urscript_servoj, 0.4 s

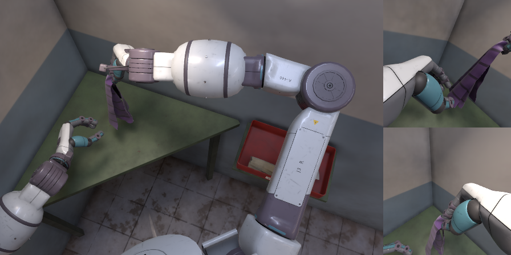R joints 150 46 -113 111 76 -56 97, 768 -88 398, 11 41 -90, 96 -27 0, 0, tips 21 46 154, 31 63 155, 7 64 156. L joints 74 53 -55 126 32 -49 106, 701 43 228, 22 -79 -57, -97 -24 -5, 26, tips 22 -36 153, 30 -81 154, 6 -83 155. Torso joints 452. Base. Camera 111 -87 1286, 40 -16 -90, -38 -92 0
servoj([2.6117, 0.7957, -1.9733, 1.9374, 1.3239, -0.9799, 1.6859]) # right
rq_move(255) # right
set_thumb([0.021, 0.046, 0.154]) # right
set_index([0.031, 0.063, 0.155]) # right
set_middle([0.007, 0.064, 0.156]) # right
servoj([1.2935, 0.9199, -0.9615, 2.2039, 0.5614, -0.8535, 1.8554]) # left
rq_move(200) # left
set_thumb([0.022, -0.036, 0.153]) # left
set_index([0.030, -0.081, 0.154]) # left
set_middle([0.006, -0.083, 0.155]) # left
set_torso([0.452])
set_base([0.000, 0.000, 0.0000])

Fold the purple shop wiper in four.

servoj([2.6092, 0.7392, -1.9686, 1.9342, 1.2496, -1.1096, 1.9057]) # right
set_thumb([0.024, 0.077, 0.142]) # right
set_index([0.029, 0.043, 0.146]) # right
set_middle([0.006, 0.051, 0.150]) # right
servoj([1.1759, 0.8302, -0.8983, 2.2335, 0.2999, -0.9450, 2.0424]) # left
rq_move(195) # left
set_thumb([0.022, -0.034, 0.153]) # left
set_index([0.030, -0.082, 0.154]) # left
set_base([0.000, 0.000, -0.0002])
